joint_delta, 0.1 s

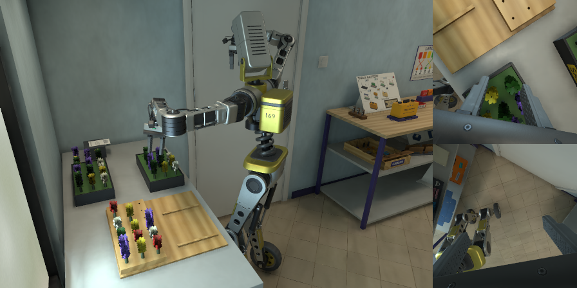R joints 10 129 17 104 -45 103 -158, 297 -358 475, 0 0 -100, 0 -100 0, 110. L joints 96 71 -98 118 81 -99 142, 373 354 205, -2 25 -97, 100 10 0, 48. Torso joints 459. Base. Camera -467 1410 839, 41 -81 -41, -89 -45 0

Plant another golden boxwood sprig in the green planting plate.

L487583501493469517413500 B500500500
